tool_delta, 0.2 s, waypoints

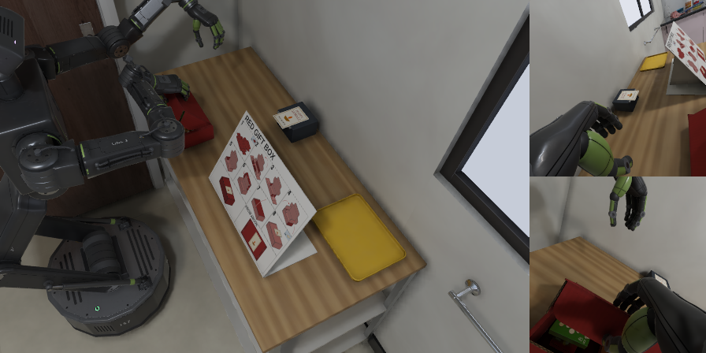R -300 1038 1163, 7 97 22, 86 -17 48, 46, tips 15 15 124, 21 75 125, 4 76 125, -13 75 122, -28 73 109. L -183 930 1324, 9 96 -26, -92 17 34, 44, tips 15 -17 124, 21 -76 125, 4 -77 125, -12 -77 121, -27 -79 109. Base. Camera 1188, 2 79 61, 100 -3 0

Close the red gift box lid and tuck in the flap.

R498488512487500498487t499503500i500501501m499500500r500499500l500500500 L502501521496495511501t500500500i500500500 B500500500
